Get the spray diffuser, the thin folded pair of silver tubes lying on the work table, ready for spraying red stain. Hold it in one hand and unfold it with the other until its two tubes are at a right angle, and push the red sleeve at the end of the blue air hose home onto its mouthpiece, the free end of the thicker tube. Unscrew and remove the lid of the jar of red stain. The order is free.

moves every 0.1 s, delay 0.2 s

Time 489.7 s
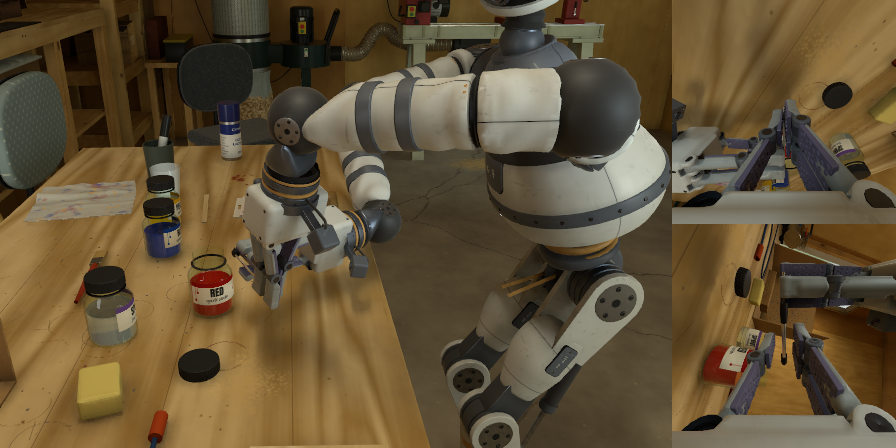C524 R471592428423497436519404481022e509561524 L478594413481596520423498436002e553531382

R500500500500500500500
R501500500
hold
hold
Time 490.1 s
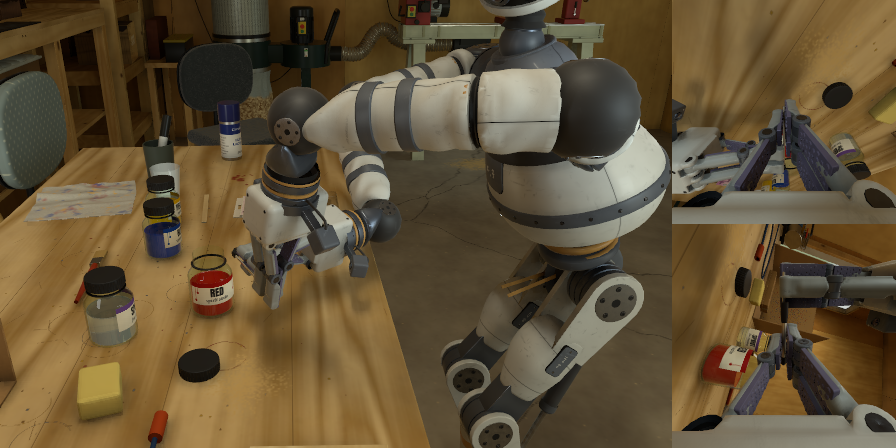C524 R471592428423498436519404480004e509561524 L478594413481596520423498436001e553531382

hold
R500500500 L497500498499504501500
L493499495498509502500
L489499493497514503500
L486499493496517504500
L485498493495519505500
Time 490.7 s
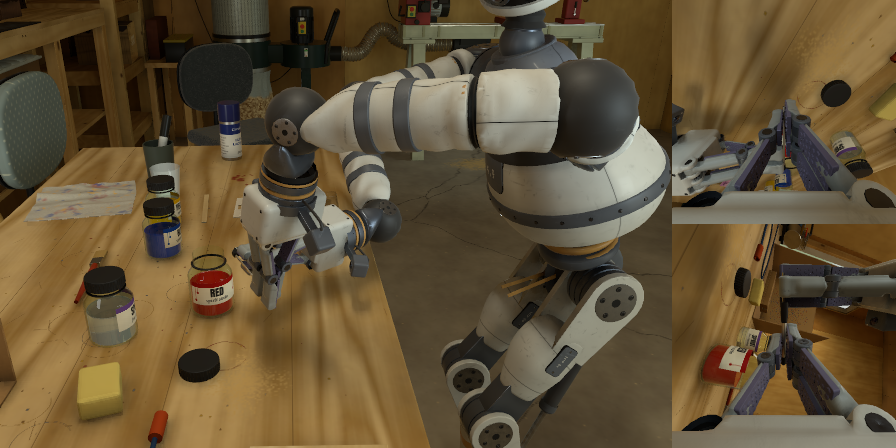C524 R471592428423497436519404481004e509561524 L476593412481596520418496443002e551531382

L484498493494520505500
L484497494495520505500
L484497496495520505500
L483496497495519505500
